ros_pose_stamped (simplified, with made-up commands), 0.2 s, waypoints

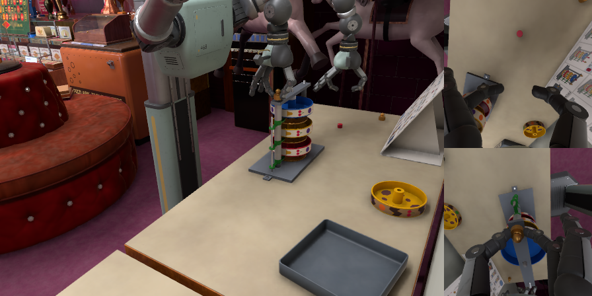R 470 -141 1062, 0 0 -100, -99 12 0, 17, tips 0 -20 144, 23 78 145, 0 15 146, -23 78 146. L 565 213 982, 0 0 -100, 94 34 0, 43, tips 0 31 129, 23 -102 129, 0 -30 131, -23 -103 129. Base. Camera 942 -1075 1385, -54 73 -43, 82 57 -6
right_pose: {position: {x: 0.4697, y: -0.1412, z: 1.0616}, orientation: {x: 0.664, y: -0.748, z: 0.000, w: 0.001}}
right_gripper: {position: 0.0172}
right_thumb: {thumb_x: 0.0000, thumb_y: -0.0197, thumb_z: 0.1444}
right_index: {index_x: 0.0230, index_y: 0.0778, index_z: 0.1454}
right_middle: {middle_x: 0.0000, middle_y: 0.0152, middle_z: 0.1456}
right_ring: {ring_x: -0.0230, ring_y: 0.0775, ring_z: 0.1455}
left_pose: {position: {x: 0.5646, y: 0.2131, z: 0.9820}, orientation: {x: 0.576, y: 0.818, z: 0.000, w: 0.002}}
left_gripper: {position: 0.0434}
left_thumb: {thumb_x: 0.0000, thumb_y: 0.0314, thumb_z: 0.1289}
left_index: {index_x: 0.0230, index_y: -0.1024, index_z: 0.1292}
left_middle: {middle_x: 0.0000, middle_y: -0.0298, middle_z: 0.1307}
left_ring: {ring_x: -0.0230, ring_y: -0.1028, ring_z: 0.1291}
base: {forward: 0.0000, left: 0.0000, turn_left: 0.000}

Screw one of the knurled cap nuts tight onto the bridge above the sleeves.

right_pose: {position: {x: 0.4683, y: -0.1384, z: 1.0609}, orientation: {x: 0.513, y: -0.858, z: -0.001, w: 0.001}}
right_gripper: {position: 0.0025}
right_thumb: {thumb_x: 0.0000, thumb_y: -0.0006, thumb_z: 0.1364}
right_index: {index_x: 0.0230, index_y: 0.0786, index_z: 0.1449}
right_middle: {middle_x: 0.0000, middle_y: -0.0099, middle_z: 0.1336}
right_ring: {ring_x: -0.0230, ring_y: 0.0780, ring_z: 0.1451}
left_pose: {position: {x: 0.5646, y: 0.2137, z: 0.9818}, orientation: {x: 0.576, y: 0.818, z: -0.001, w: 0.002}}
left_thumb: {thumb_x: 0.0000, thumb_y: 0.0312, thumb_z: 0.1289}
left_index: {index_x: 0.0230, index_y: -0.1019, index_z: 0.1294}
left_middle: {middle_x: 0.0000, middle_y: -0.0296, middle_z: 0.1307}
left_ring: {ring_x: -0.0230, ring_y: -0.1028, ring_z: 0.1292}
